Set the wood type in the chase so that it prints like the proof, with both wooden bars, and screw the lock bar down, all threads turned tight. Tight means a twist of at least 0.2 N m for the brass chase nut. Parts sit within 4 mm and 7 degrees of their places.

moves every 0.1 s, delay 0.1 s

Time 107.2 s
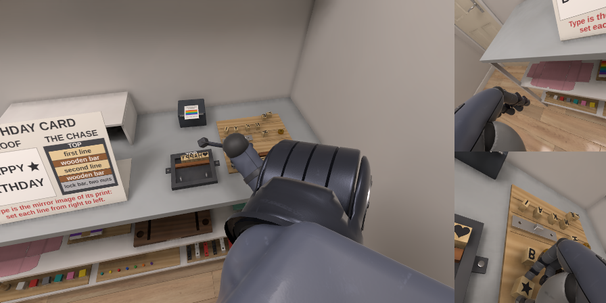C548 R507654376500600500520500598013t515526625i515564626m507544574r490540566l478539559e550630291 L350638249500600500587500451096t515512623i521394624m504394625r487393622l472396602e396583160 E440548

Rt500509498i501490497m500500497r500500497l501500498
Rt501513497i501488496
Rm500500497r500500497l501500497
R500500500t501514497i502488497m500500497r500500497
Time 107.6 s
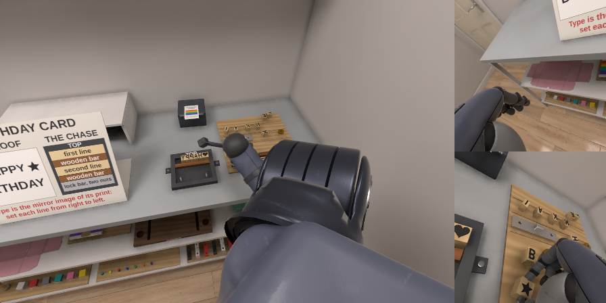C548 R507655376500600500520500598011t515527625i515562625m507544571r491540563l479540557e550630291 L350638249500600500587500451096t515512623i521394624m504394625r487393622l472396602e396583159 E440548

Rm500500497l500500498
Rm500500497r499500497l500500498
R500499500
R500493500t501512497i502487496m500500497r500500497l500501498
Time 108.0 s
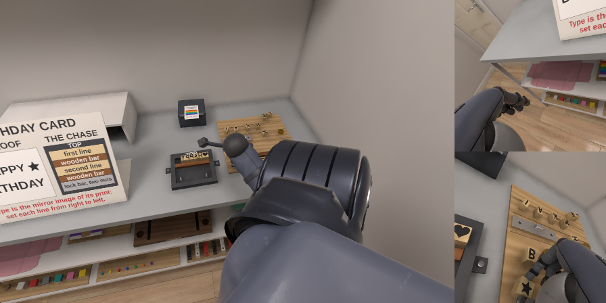C548 R507654376500600500520500598011t515527625i515563626m507544568r490540560l479540555e550630291 L350638249500600500587500451096t515512623i521394624m504394625r487393622l472396602e396583160 E440548

R499486500
R492478501500499500500m500500497r500501498l500501498e497499515
R483474501500497500500
R468478503500494500500m500501498r500501499l500501498 L500500500
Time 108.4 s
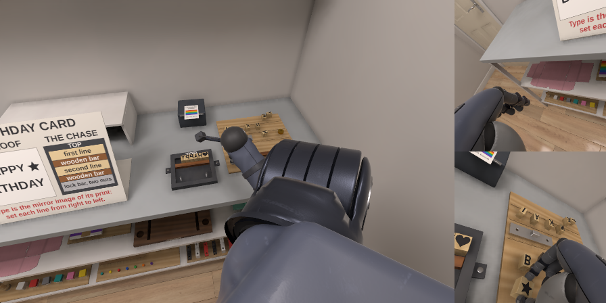C548 R503645376500600501518500598011t515527625i515563626m507544564r490541557l478541552e548629296 L350638249500600500587500451096t515512623i521394624m504394625r487393622l472396602e396583160 E440548

R455485504499491500500
R449490504499489500500r500501499
R448493504500488500500
R448497503500488500500
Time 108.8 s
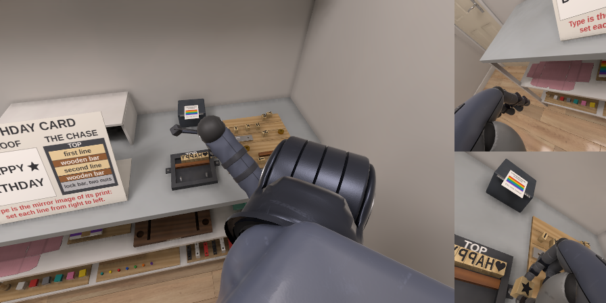C548 R482640378500600500502500600012t515527625i515563626m507545563r490542556l478542551e536630307 L351638249500600500587500451096t515512623i521394624m504394625r487393622l472396602e396583159 E440548

R448500503500488500500r499501499e474496519
R450504504500489501500
R454508504500490501500
R463510502500492501500
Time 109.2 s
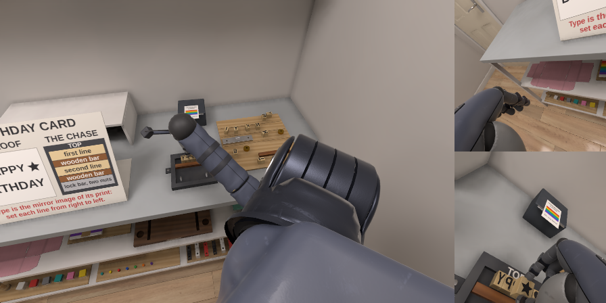C548 R459642379501600500485501599012t515527625i515563626m507545563r490543556l478542551e524628314 L351638249500600500587500451096t515512623i521394624m504394625r487393622l472396602e396583159 E440548

R474509501501495501500
R486510500
R495510500500499501500
R499506500
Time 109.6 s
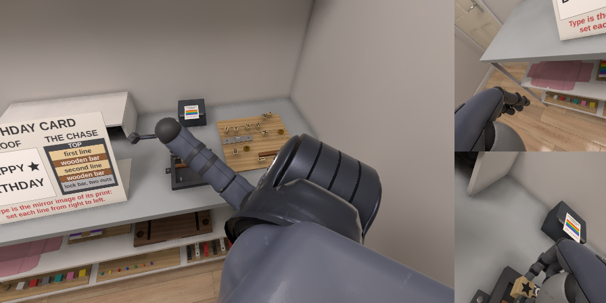C548 R452647380500600500480500598012t515527625i515563626m507545563r490543556l478542551e520628314 L351638249500600500587500451096t515512623i521394624m504394625r487393622l472396602e396583160 E440548

R500502500
hold
hold
R500501500500501500500
R501504500500502500500
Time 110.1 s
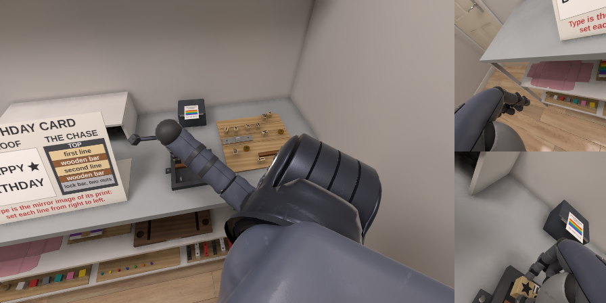C548 R452647380500600500480500598012t515527625i515563626m507545563r490543556l478542551e520628314 L351638249500600500587500451096t515512623i521394624m504394625r487393622l472396602e396583159 E440548

R500507500
R500508500
R501507500
R503505500
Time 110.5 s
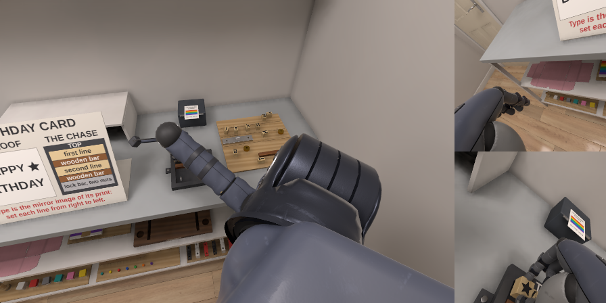C548 R452650380500600500482500598012t515527625i515563626m507545563r490543556l478542551e520628313 L351638249500600500587500451096t515512623i521394624m504394625r487393622l472396602e396583159 E440548

R502503500
R501503500
R500505500
R500506500
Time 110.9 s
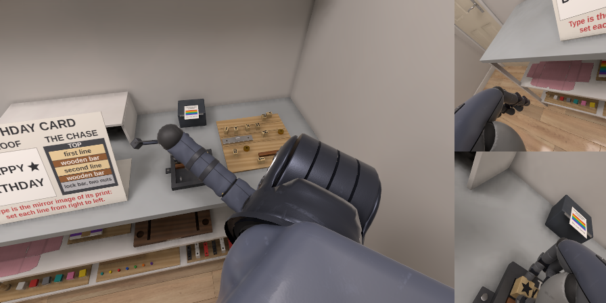C548 R452652380500600500482500598012t515527625i515563626m507545563r490543556l478542551e521629312 L350638249500600500587500451096t515512623i521394624m504394625r487393622l472396602e396583159 E440548

R500505501
R500504502
hold
hold
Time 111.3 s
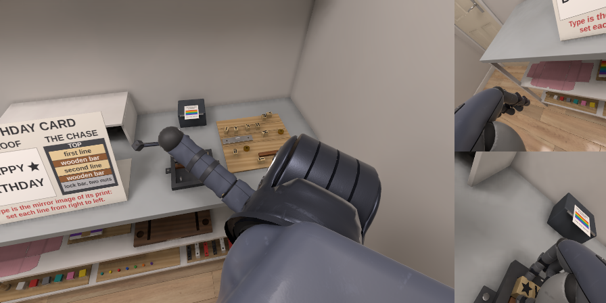C548 R452654380500600500482500598012t515527625i515563626m507545563r490543556l478542551e521629312 L351638249500600500587500451096t515512623i521394624m504394625r487393622l472396602e396583159 E440548

Rt502512497
hold
Rt501509498i501491497
Rt500503499i500497499
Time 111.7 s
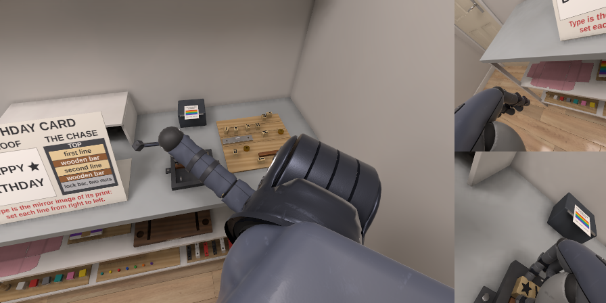C548 R452654380500600500482500598012t515527625i515563626m507545563r490543556l478542551e521629312 L351638249500600500587500451096t515512623i521394624m504394625r487393622l472396602e396583160 E440548

Rt500499500i500501500
Rt500498500i500502500
Rt500497500i500503500
Rt500496500i500504500
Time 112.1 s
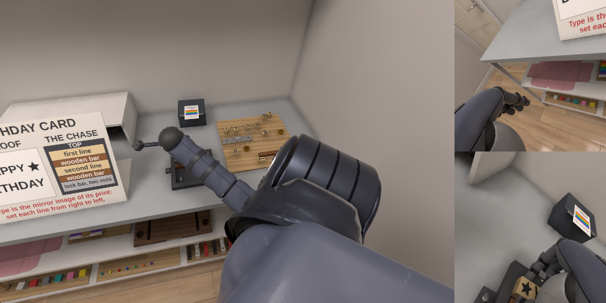C548 R452654380500600500482500598016t515525625i515565626m507545563r490543556l478542551e521629312 L351638249500600500587500451096t515512623i521394624m504394625r487393622l472396602e396583159 E440548

Rt500497500i500505500m500498503r500500503l500499504
Rt500501500m500499506r500499504l500499503
Rr500498507l501498505
Rm499500506r500499504l500499502
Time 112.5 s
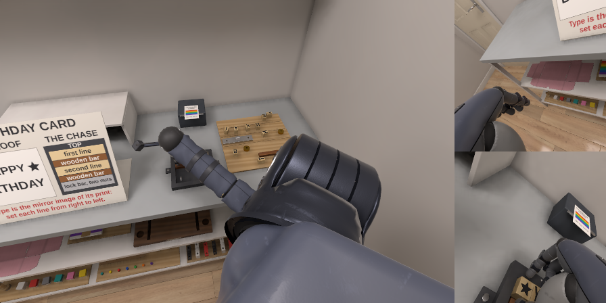C548 R452654380500600500482500598019t515523625i515570626m507544567r490542559l478541554e521629312 L351638249500600500587500451096t515512623i521394624m504394625r487393622l472396602e396583159 E440548

Ri500499500m499500505r500500503l500500502
Rm500499504r500500502l500500502
Rm500500502
Rm500500502r500500502l501500502
Rr500500502
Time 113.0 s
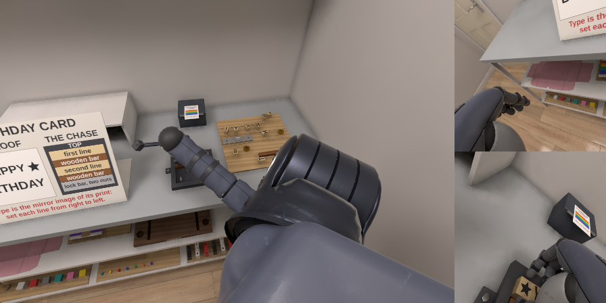C548 R452654380500600500482500598017t515524625i515569626m506543574r490541565l478540558e521629312 L351638249500600500587500451096t515512623i521394624m504394625r487393622l472396602e396583159 E440548

R500499500t500502499i500497499l501499502
R500493500t500506499i500493499m500500499r500499500l501499501
R502485500t500501500i500499500m500501500r500499500l500500501
R510477500t500504499i500497499m500500499l500500499
R519471500t500499500i500502500m500500501l500500501
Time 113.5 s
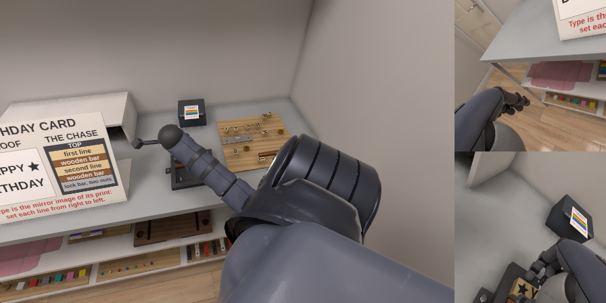C548 R453649380500600500482500598012t515527624i515566625m506544574r490540566l479539559e522628313 L351638249500600500587500451096t515512623i521394624m504394625r487393622l472396602e396583159 E440548

R530469500l501500500
R539469500500499500500
R545472500e531496505
R548476501
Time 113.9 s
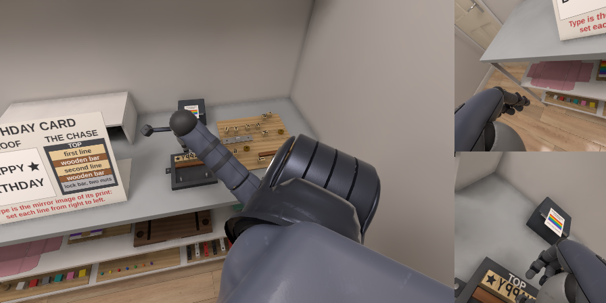C548 R468636380500600501481499598013t515527624i516567625m506543575r490540566l479539559e532627315 L351638249500600500587500451096t515512623i521394624m504394625r487393622l472396602e396583159 E440548

R549481501499499499500
R550486501
R551490501500499500500
R552494500
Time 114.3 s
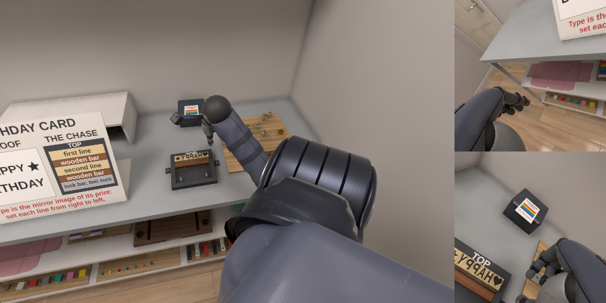C548 R490628381500600500480500598013t515527624i516567625m506543575r490540566l479539559e547625312 L351638249500600500587500451096t515512623i521394624m504394625r487393622l472396602e396583159 E440548

R553498500
R553502500500499499500
R552506501
R551510501
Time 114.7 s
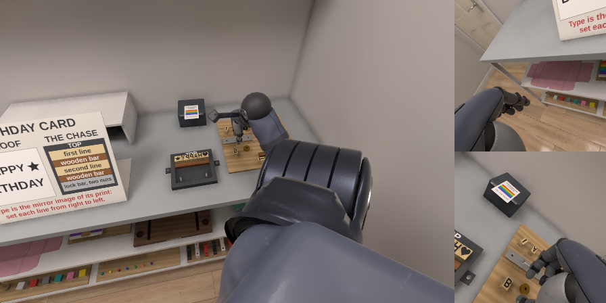C548 R510627381500600500479500598013t515527624i516567625m506543575r490540566l479539559e557624305 L350638249500600500587500451096t515512623i521394624m504394625r487393622l472396602e396583159 E440548

R550515501500500500500
R549519500500499500500
R545523500
R539526501
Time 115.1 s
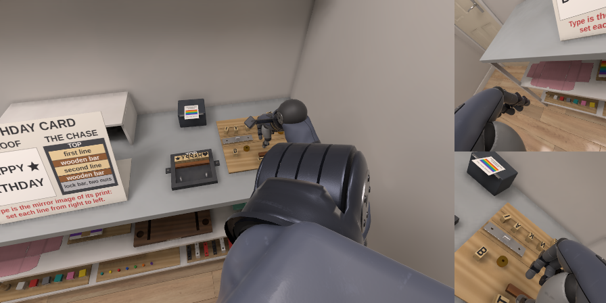C548 R535635382500600500477500597013t515527624i516567625m506543575r490540566l479539559e567622290 L350638249500600500587500451096t515512623i521394624m504394625r487393622l472396602e396583159 E440548

R529524500
R520520500
R512515500
R506512500
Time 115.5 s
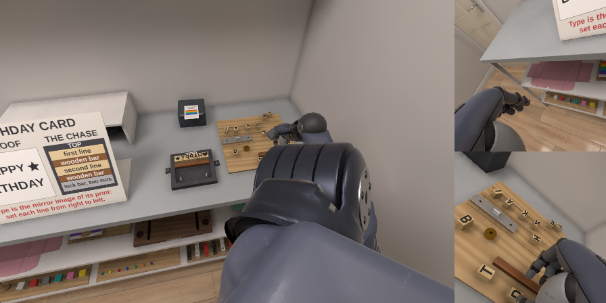C548 R547645382500600500477500597013t515527624i516567625m506543575r490540566l479539559e569621284 L350638249500600500587500451096t515512623i521394624m504394625r487393622l472396602e396583159 E440548

hold
R500502500
hold
hold
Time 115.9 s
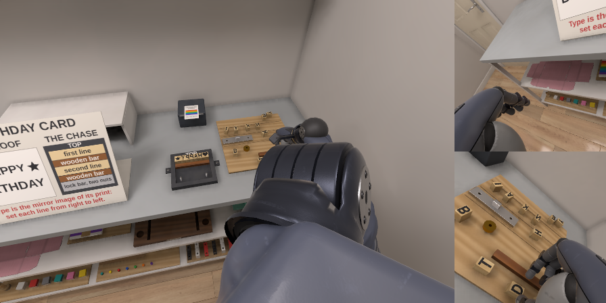C548 R548647382500600500477500597013t515527624i516567625m506543575r490540566l479539559e569621284 L351638249500600500587500451096t515512623i521394624m504394625r487393622l472396602e396583159 E440548

R499506501
R498512502500499500500
R499513501
R500512500
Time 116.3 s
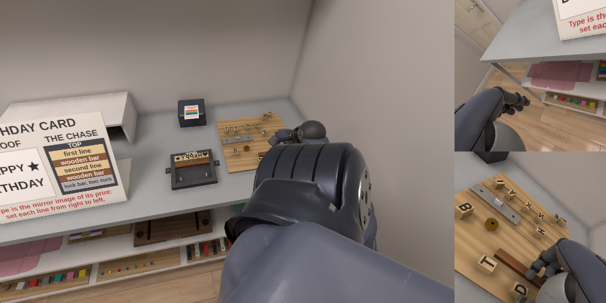C548 R548651382500600500476500597013t515527624i516567625m506543575r490540566l479539559e568622283 L351638249500600500587500451096t515512623i521394624m504394625r487393622l472396602e396583159 E440548

R500509500
R499506500
R500503500
hold
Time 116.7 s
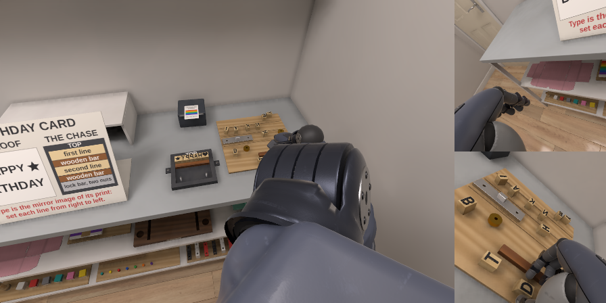C548 R548654383500600500476500597013t515527624i516567625m506543575r490540566l479539559e567622283 L351638249500600500587500451096t515512623i521394624m504394625r487393622l472396602e396583159 E440548

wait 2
Rt500504500i500496500
hold
Ri500496500
Rt500503500i500496500
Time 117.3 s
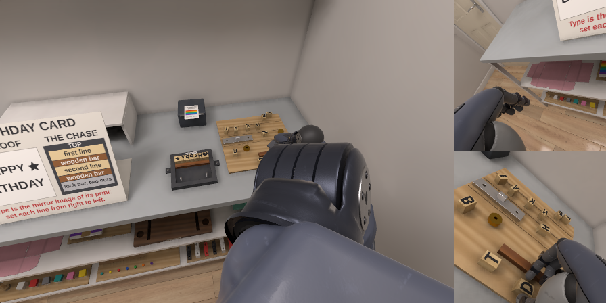C548 R548654383500600500476500597008t515530624i516564625m506543575r490540566l479539559e567622283 L351638249500600500587500451096t515512623i521394624m504394625r487393622l472396602e396583159 E440548

Rt500503500i500496500
Ri500495500
Rt499500500i500499500
Rt500504499i501495498m500500499l500500499
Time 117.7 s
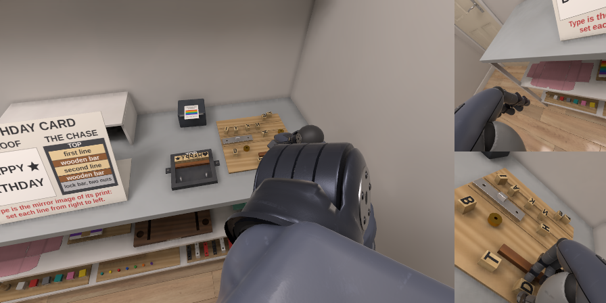C548 R548654383500600500476500597005t515532624i516560626m506543575r490540566l479539559e567622283 L351638249500600500587500451096t515512623i521394624m504394625r487393622l472396602e396583159 E440548

Rt501509498i502491497m500500497r500500497l500500498
Rt501511497i501490497l500500497
Ri501491497m500500497r500500497
Rt501512497i501490497m500500497r500500497l501501497
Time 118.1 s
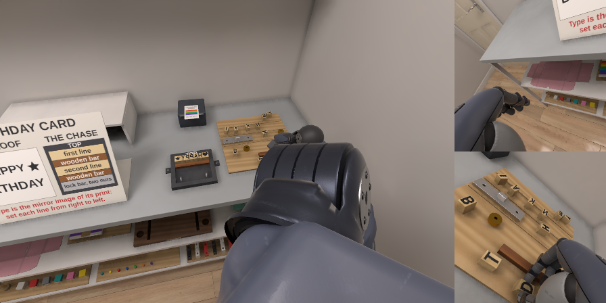C548 R548654383500600500476500597004t515533624i516559625m506544572r490540563l479539557e567622283 L351638249500600500587500451096t515512623i521394624m504394625r487393622l472396602e396583159 E440548

Rm500500497
Rm500500497r500500497l501501498
Ri502489496m500500497r500501497l500500498
R500496500
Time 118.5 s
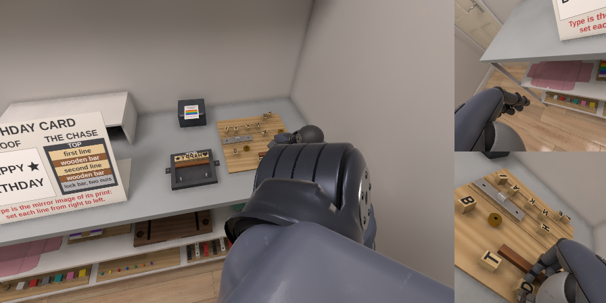C548 R548654383500600500476500597003t515533624i516559625m506544568r490540560l479540554e567622283 L351638249500600500587500451096t515512623i521394624m504394625r487393622l472396602e396583159 E440548

R500490500m500500497r500501498l500500498
R496485499500499500500
R489482498500495500500m500500497r500501498l500501499
R481484497500490500500
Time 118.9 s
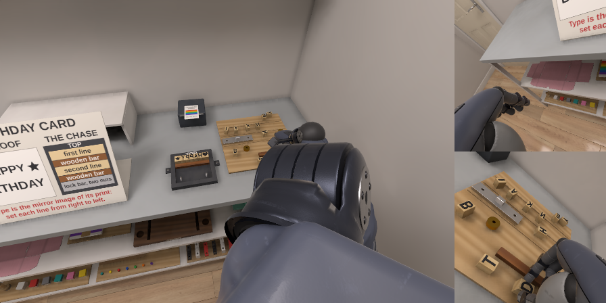C548 R546649382500600500475500597003t515533624i516559625m507544565r490541557l479540552e568621284 L350638249500600500587500451096t515512623i521394624m504394625r487393622l472396602e396583159 E440548

R475491496500486500500
R473497495499484500500m500501499r500502499l500501499
R473498496499483500500
R474498496500483500500
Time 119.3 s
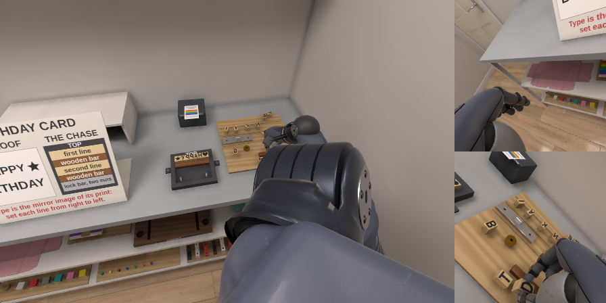C548 R535646380500600500454500589004t515533624i516559625m507545563r490542556l478542551e571619288 L351638249500600500587500451096t515512623i521394624m504394625r487393622l472396602e396583160 E440548

R475499496500483501500
R475500496500483501500
R476500496500483500500
R475501496500482500500
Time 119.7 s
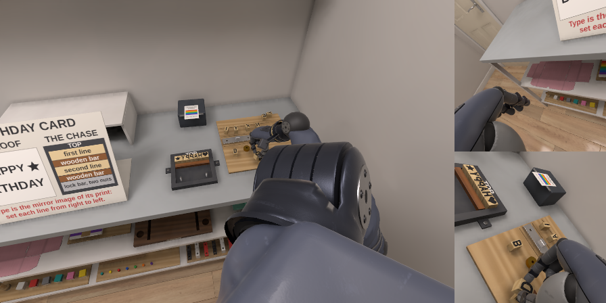C548 R524646379500600500433500574004t515533624i516559625m507545563r490543556l478542551e572618293 L351638249500600500587500451096t515512623i521394624m504394625r487393622l472396602e396583160 E440548

R474501496500482501500
R473502496500483501500
R470504496500484500500
R475508496500487500500
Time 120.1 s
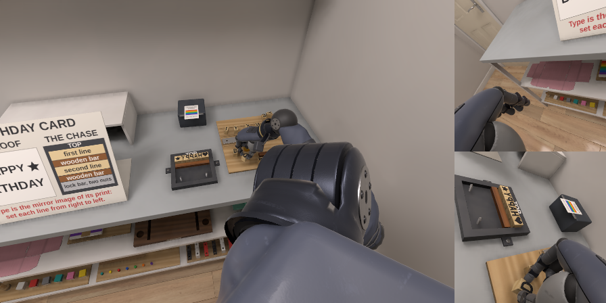C548 R512646377500600500415500553004t515533624i516559625m507545563r490543556l478542551e572616301 L350638249500600500587500451096t515512623i521394624m504394625r487393622l472396602e396583159 E440548

R487515498500493501500
R496518499
R499515499500500500500
R500509499t502511496i501490497
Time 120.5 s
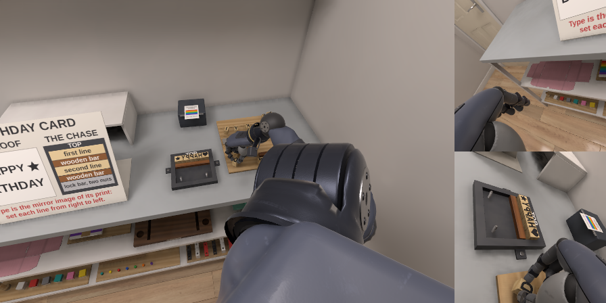C548 R507653376500600500411500545004t515533624i516559625m507545563r490543556l478542551e570618301 L351638249500600500587500451096t515512623i521394624m504394625r487393622l472396602e396583159 E440548

hold
hold
hold
Rt501505499i501494499
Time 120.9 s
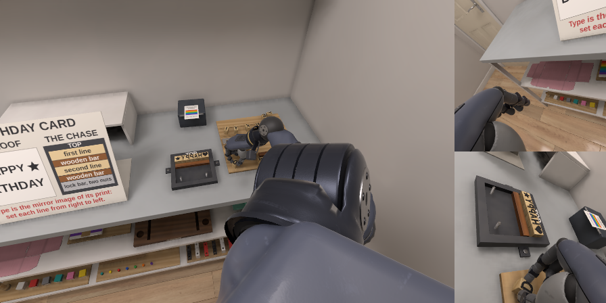C548 R507654376500600500410500545004t516534624i516560625m507545563r490543556l478542551e570618301 L351638249500600500587500451096t515512623i521394624m504394625r487393622l472396602e396583159 E440548

Rt499500500i500499500
Rt500498500i500501500
Rt500497500i500503500
Rt500497500i499504500
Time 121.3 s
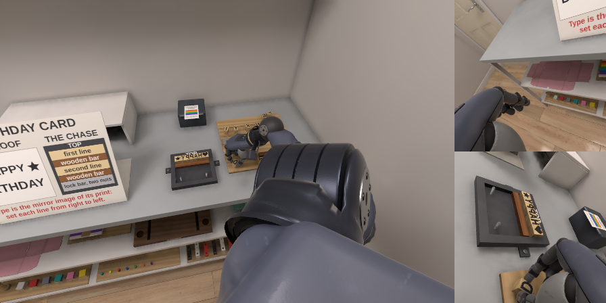C548 R507654376500600500411500545007t515531624i515561626m507545563r490543556l478542551e570618301 L351638249500600500587500451096t515512623i521394624m504394625r487393622l472396602e396583159 E440548

Rt500493500i500508499m500500502r500499502l500499501
Rt500491500i500510499m500500504r500497503l501498505
Rm500499504r500498506l500499504
Rm500498508r500499504l501498504
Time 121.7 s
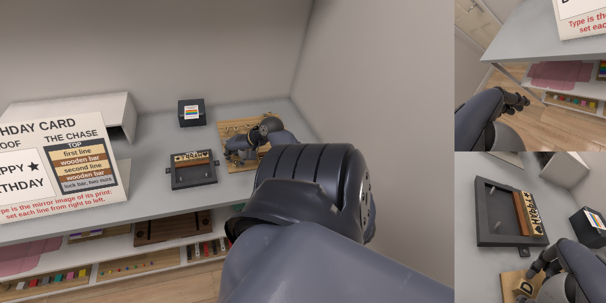C548 R507654376500600500411500545019t515524624i515571625m507545566r490541558l478540554e570618301 L351638249500600500587500451096t515512623i521394624m504394625r487393622l472396602e396583159 E440548

Rm500499507l501499504
Rr500500502l501499504
hold
Rm500500501r500500502
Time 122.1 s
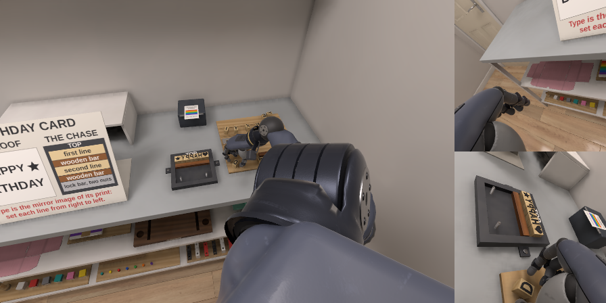C548 R507654376500600500411500545022t515521624i515573625m507543573r490540563l479539559e570618301 L351638249500600500587500451096t515512623i521394624m504394625r487393622l472396602e396583159 E440548

Rr500500502
hold
R500500500500507500500r500500502e494506494
R500500501500520500500
R500500500500532500500
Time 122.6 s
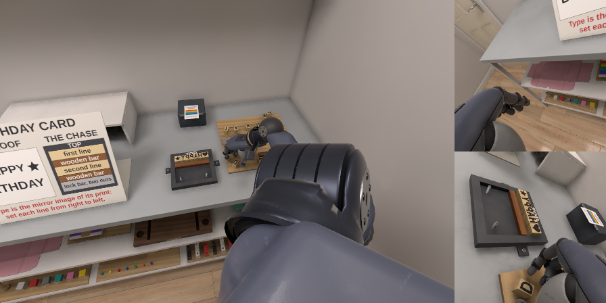C548 R507654376500600500418500557022t515521624i515573625m507543574r491540566l479539559e567620297 L350638249500600500587500451096t515512623i521394624m504394625r487393622l472396602e396583159 E440548

R500500499500540500500e468522471
R499500499500545500500e467519475
R499500500500549499500e480510489
R500500500500549499500e485506501
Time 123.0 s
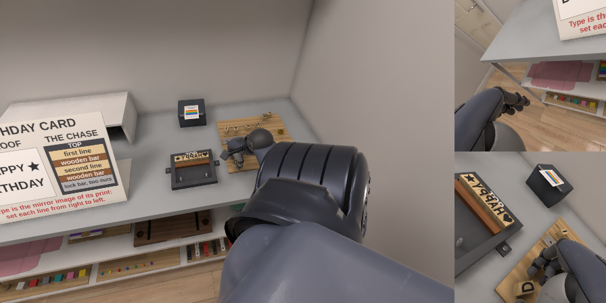C548 R507655376500600499462501593022t515521624i515573625m507543574r491540566l479539559e558627289 L351638249500600500587500451096t515512623i521394624m504394625r487393622l472396602e396583160 E440548

R500500500500547499500e482507509
R500500501500543499500e477507513
R500500501500537499500e478505515
R499500500500525499500e487502514
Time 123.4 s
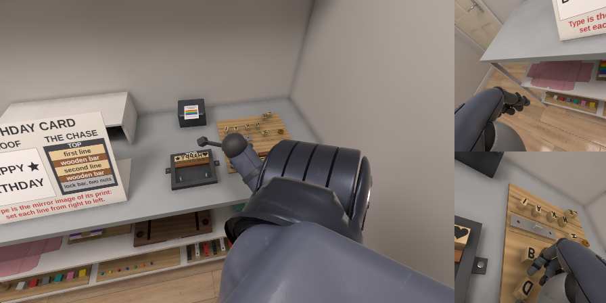C548 R507655376500600500536500593022t515521624i515573625m507543574r491540566l479539559e547630292 L351638249500600500587500451096t515512623i521394624m504394625r487393622l472396602e396583159 E440548

R500499500500511499500
hold
hold
R500500500500500500500
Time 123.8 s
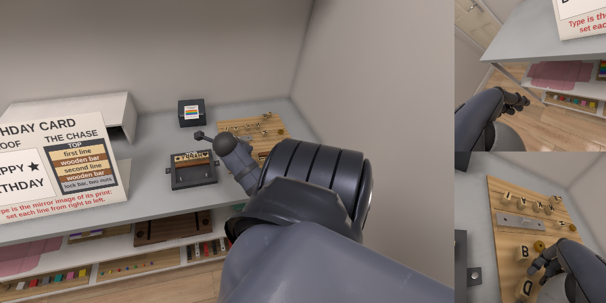C548 R507654376500600500545500589022t515521624i515573625m507543574r491540566l479539559e546631294 L350638249500600500587500451096t515512623i521394624m504394625r487393622l472396602e396583159 E440548

hold
R500501500
R502501500
hold
